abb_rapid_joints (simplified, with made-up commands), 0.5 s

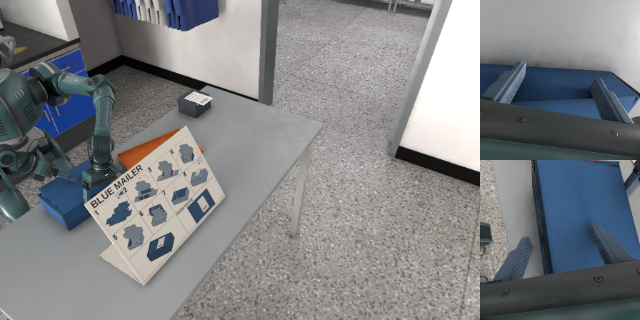R joints 102 41 -100 118 -93 42 -17, 442 -6 91, 27 62 -74, 93 1 36, 80. L joints 103 9 -113 54 -52 71 36, 588 14 56, -1 -30 -95, -2 -95 30, 89. Torso joints 253. Base. Camera 1485 -365 964, -46 60 -66, 79 61 0
T_ROB_R: MoveAbsJ [101.5,41.4,-99.9,118.1,-93.0,42.2,-17.5], v10, fine, tool0;
T_ROB_R: g_MoveTo 80.5;
T_ROB_L: MoveAbsJ [103.1,8.6,-112.9,53.7,-52.5,70.9,35.7], v10, fine, tool0;
T_ROB_L: g_MoveTo 89.5;
Set_torso [252.8];
Set_base [0.0,0.0,0.0];

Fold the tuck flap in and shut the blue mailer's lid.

T_ROB_R: MoveAbsJ [99.5,41.1,-101.0,118.1,-95.6,41.0,-16.6], v40, fine, tool0;
T_ROB_R: g_MoveTo 80.3;
T_ROB_L: MoveAbsJ [103.1,8.6,-112.9,53.6,-52.5,71.0,35.6], v10, fine, tool0;
Set_base [0.0,-0.2,0.0];
